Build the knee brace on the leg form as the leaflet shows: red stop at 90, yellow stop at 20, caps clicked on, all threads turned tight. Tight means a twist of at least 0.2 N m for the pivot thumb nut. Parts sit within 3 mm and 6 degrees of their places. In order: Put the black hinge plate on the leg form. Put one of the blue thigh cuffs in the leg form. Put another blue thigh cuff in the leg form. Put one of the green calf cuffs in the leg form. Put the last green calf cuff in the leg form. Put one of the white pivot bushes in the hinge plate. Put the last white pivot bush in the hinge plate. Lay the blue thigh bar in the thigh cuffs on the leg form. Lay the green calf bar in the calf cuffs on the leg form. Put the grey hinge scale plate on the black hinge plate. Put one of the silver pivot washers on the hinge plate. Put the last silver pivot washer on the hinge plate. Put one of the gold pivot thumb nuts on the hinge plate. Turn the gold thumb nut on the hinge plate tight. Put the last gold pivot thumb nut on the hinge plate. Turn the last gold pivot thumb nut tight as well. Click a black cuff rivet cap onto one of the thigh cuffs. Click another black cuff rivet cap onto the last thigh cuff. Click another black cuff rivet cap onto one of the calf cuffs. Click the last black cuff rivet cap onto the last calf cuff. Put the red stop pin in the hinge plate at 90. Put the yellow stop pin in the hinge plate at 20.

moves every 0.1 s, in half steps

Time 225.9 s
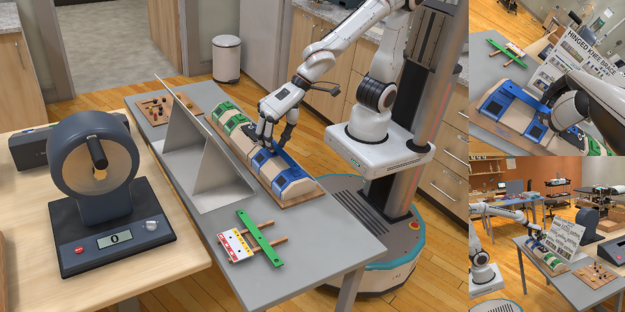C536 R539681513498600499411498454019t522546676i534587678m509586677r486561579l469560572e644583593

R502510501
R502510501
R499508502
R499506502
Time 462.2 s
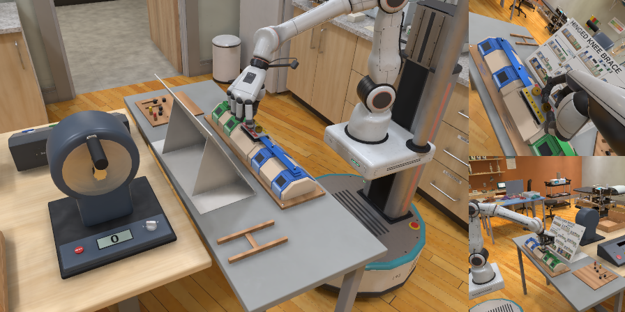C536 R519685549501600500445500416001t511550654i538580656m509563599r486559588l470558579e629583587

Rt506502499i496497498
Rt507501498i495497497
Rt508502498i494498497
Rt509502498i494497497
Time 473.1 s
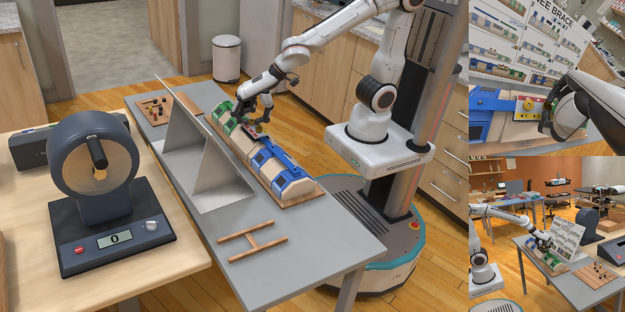C536 R520686549500600498400500498008t524546654i525586656m509564589r486561579l469560572e643583590

R502500501503534500500
R503500502501534498500
R503500502501534498500
R502500501501534498500
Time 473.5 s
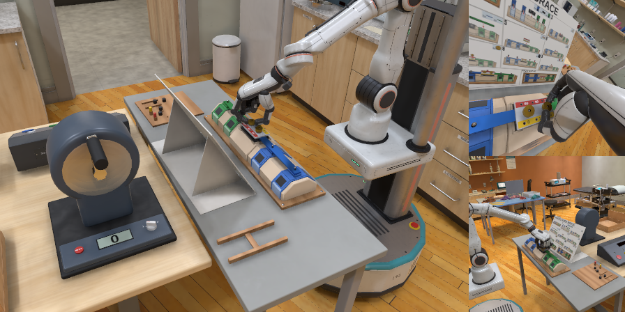C536 R521686550500600498404500527008t524546654i525585656m509564589r486561579l469560572e640583589

R503500500501532498500
R502500501500522500500
hold
R502500501t502512495i503488494
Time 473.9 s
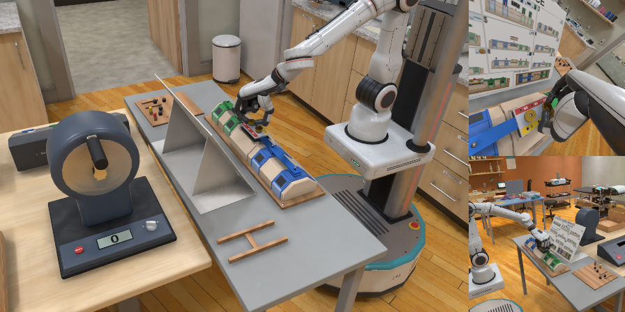C536 R521686550499600498409500542008t524546654i525585656m509564589r486561579l469560572e638583588

Rt501507497i501492496l500500499
Rt501505498i501494497
hold
Rt500503499i500496499l501500500
Rt500501500i500499500l500500501
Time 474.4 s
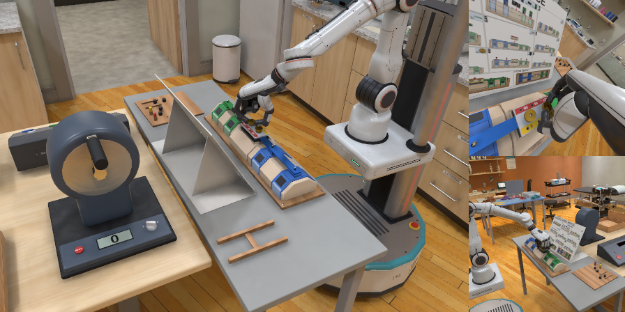C536 R521686550499600498409500542010t525544654i525587657m509564589r486561579l468560572e637583588

Rt500499500i500501500
Rt500499500
Rt500498500i500502500
Rt500497500i500502500l501500500
Rt499495500i499506500m500499505r500499502l501499502
Rt500497500i499506500m500498510r500500506l502496505
Ri499506500m500497511r500498506l501497508
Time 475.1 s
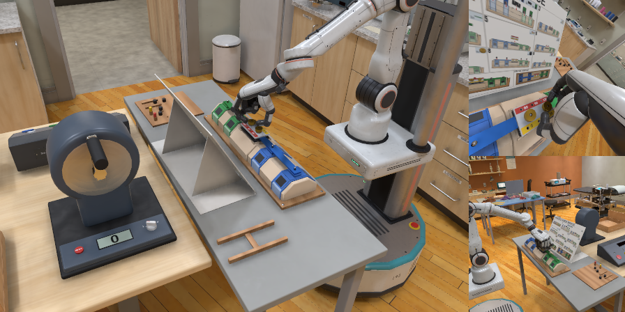C536 R521686550499600498409500542017t524540654i524593656m509562595r486560582l469558575e637583588

Rm500500508r500495506l500499505
R500498500500492500500m500500506r500497506l501500503
R499498502500478500500r500499507l501500502
R499496502500468500500i500499500l501500502
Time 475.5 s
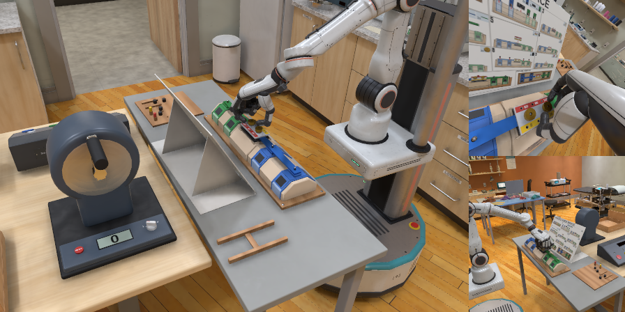C536 R521686550500600498406500535018t524539654i524596656m509561604r486557591l469556581e639583588

R499496502500464500500i500498500m500500501l500500502
R499498502500464500500i500498500l500500502
R499498502500464500500
R500498500499464502500i500499500l501499502
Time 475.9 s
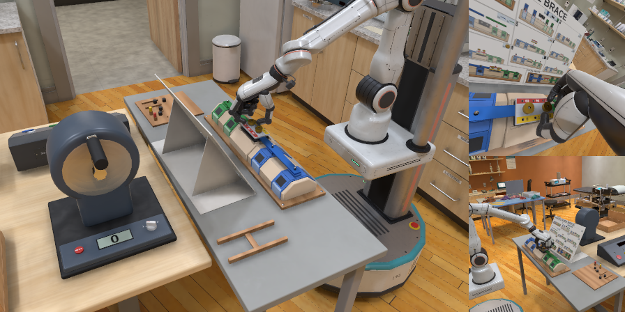C536 R520686550501600499400501508017t525539654i524594656m509561605r486557594l469556583e642583590

R499496502499464502500
R499498502499464502500
R499498502499464502500
R499498502499464502500
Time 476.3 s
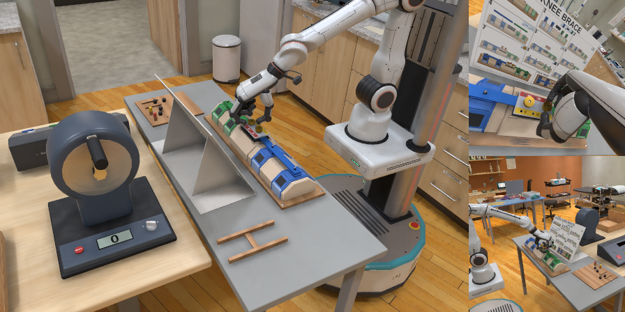C536 R520686550501600500402501480017t525540654i524594656m509561605r486557594l470555585e643583590

R497498500497464500500
R497498500498464499500
R497498500500464500500
R500498500500464500500
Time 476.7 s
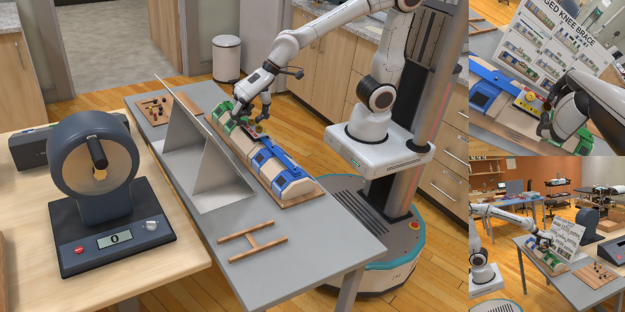C536 R520686549501600500411501454017t525540654i524594656m509561605r486557594l470555585e640583588

R500500500498464499500
R498500499498464499500
R498498499498464499500
R500498500498464499500
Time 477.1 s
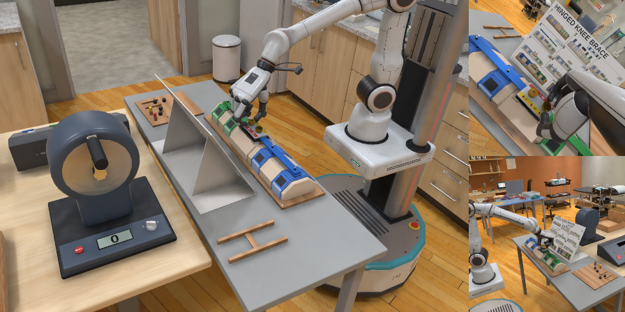C536 R520686549501600501427501431017t525540654i524594656m509561605r486557594l470555585e635583587

R500500500497462500500
R500500497498464499500
R498500499498464499500
R500500500500464497500
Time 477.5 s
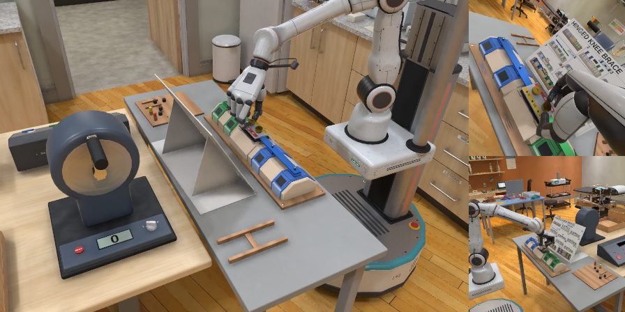C536 R519685549500600500450500414017t525540654i524594656m509561605r486557594l470555585e627583587

R503500500500464497500
R501500498501464498500
R500500500500464500500
R500500500498472499500
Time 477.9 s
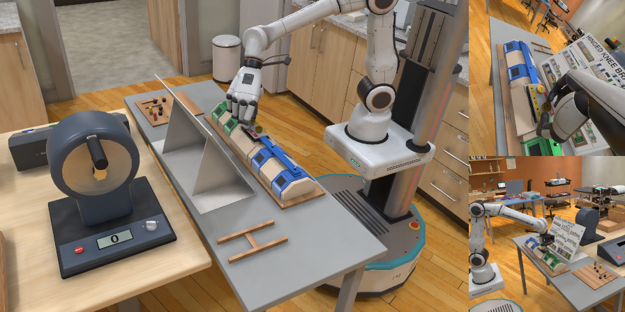C536 R519686548500600500475500403017t525540654i524594656m509561605r486557594l470555585e619584587

R500500500500486497500
R502500501
hold
Rt500504500i501495500
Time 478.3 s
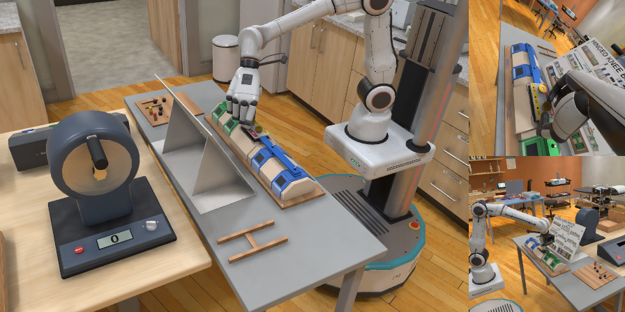C536 R519686548501600500482500402017t525540654i524594656m509561605r486557594l470555585e616585587

hold
Rt500504500i501495500
Ri500495500
Rt500502500i500495500
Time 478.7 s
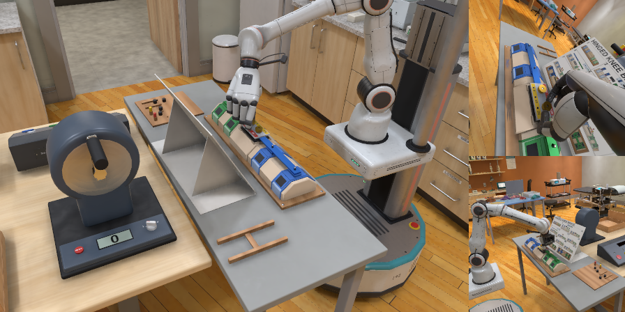C536 R519686548501600500481500402010t525544654i525588656m509561605r486557594l470555585e616585587

Rt500498500i499500500
Rt500503498i501496497m500501499r500500498l500500499
Rt501509496i502491495m500500496r500500496l501500496
Rt501513495i502487494m500500495r500500496l501501496
Rm500500495r500500496l501501496
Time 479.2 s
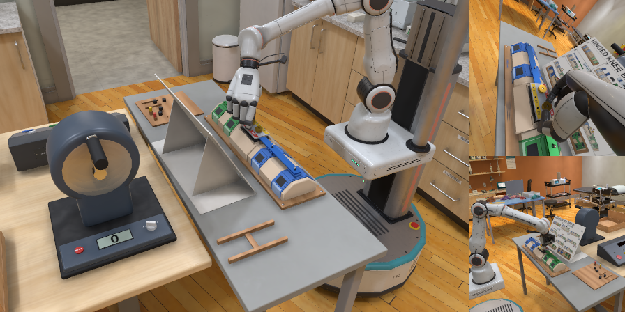C536 R519686548501600500481500402006t525546653i525585655m509562600r486557590l470556581e616585587

Rt501513495i502486494m500500495r500500496l501501496
Rm500500496r500501496
Rt501513495m500500496r500501496l500501497
Rm500500496r500501496l500501497
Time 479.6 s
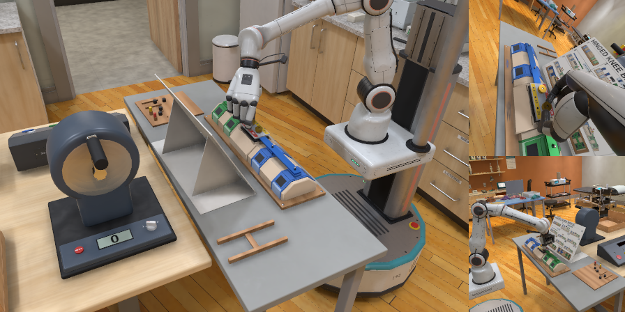C536 R519686548501600500481500402006t525546654i525585656m509562595r486557585l470557576e616585587

Rm500500496r499501496l500501497
R502498501500506500500m500501496r499501497l500501497
R502500501500520500500
R502500501500532500500m500502498r500502498l500501498
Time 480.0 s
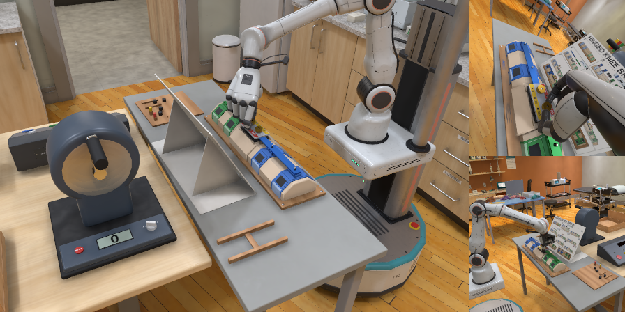C536 R519686548502600500471501404007t524546654i525585656m509563590r486558581l469559573e618585587

R502500504499536502500
R502500504499538502500
R500500503500538500500r499502499
R500500503502536501500
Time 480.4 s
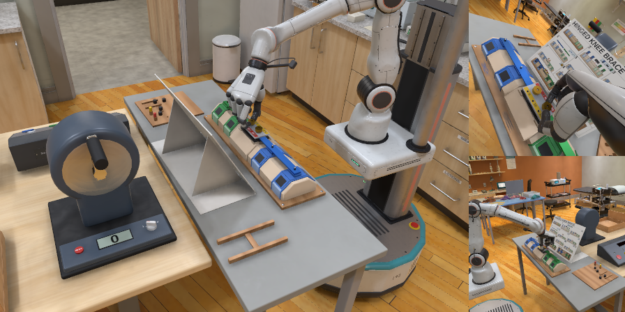C536 R520686549502600499448500414007t524546654i525585656m509564589r486560580l469559572e626583587

R503500502500536503500
R503498502500536503500
R502500501500536500500
R502500501500536500500
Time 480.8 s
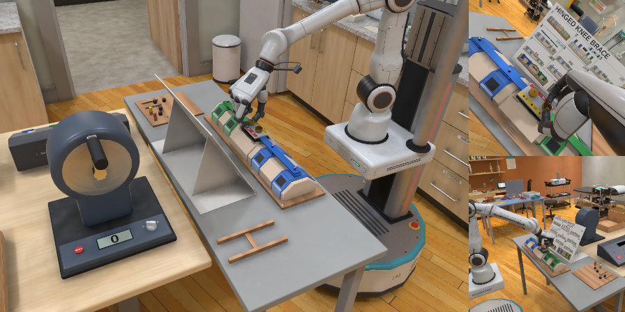C536 R520686549502600499424501435007t524546654i525585656m509564589r485561579l469559572e634583587

R503498502502536501500
R503500502502536501500
R502500501500536503500
R503500502502536501500
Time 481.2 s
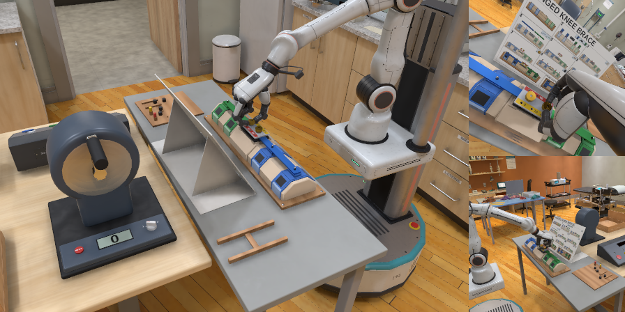C536 R520686549501600499409500458007t524546654i525585656m509564589r485561579l469559572e640583588

R503500500500534500500
R503500500500534500500
R503498500500534500500
R503500500502534501500t503513495
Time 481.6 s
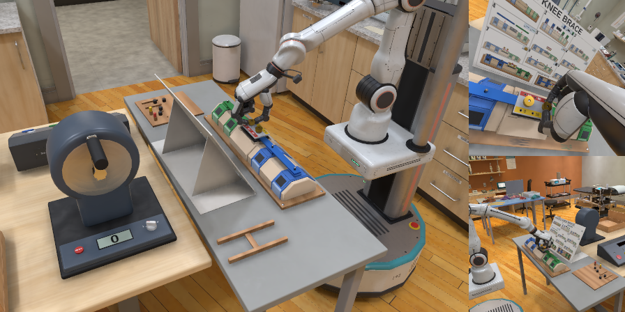C536 R520686549501600498402500480007t523546654i525585656m509564589r485561579l469559572e643583589

R503500500503534500500
R503500500501536498500
R503500500501536498500
R504500501503536500500
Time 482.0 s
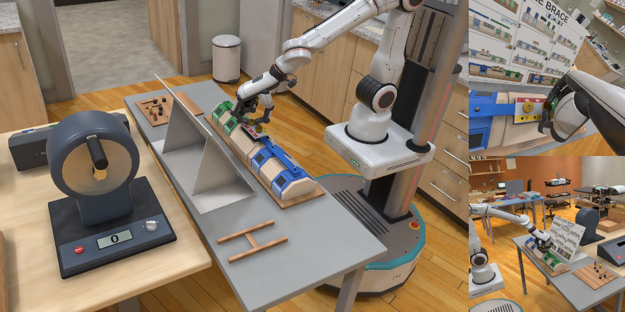C536 R520686550500600498401500510007t524546654i525585656m509564589r485561579l469559572e643583590

R503500500503538500500
R503500500501538498500
R503500500501536498500
R503500500503532500500
